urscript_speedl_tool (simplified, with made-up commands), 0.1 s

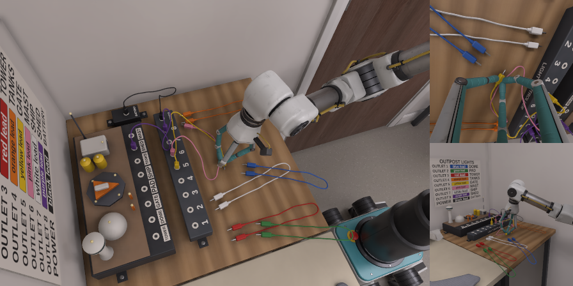R 61 782 408, -26 97 -4, -96 -26 -10, 6, tips 0 -13 199, 6 6 198, -5 6 198. Base. Camera 802, 4 86 51, 100 -5 0

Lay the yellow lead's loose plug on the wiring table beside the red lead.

speedl(in_tool([0.127, 0.038, 0.011, -0.10, -0.33, 1.17]), a=5)
rq_move(255)
set_thumb([0.000, 0.000, 0.000])
set_index([0.000, 0.000, 0.000])
set_middle([0.000, 0.000, 0.000])
set_base([0.000, 0.000, 0.00])
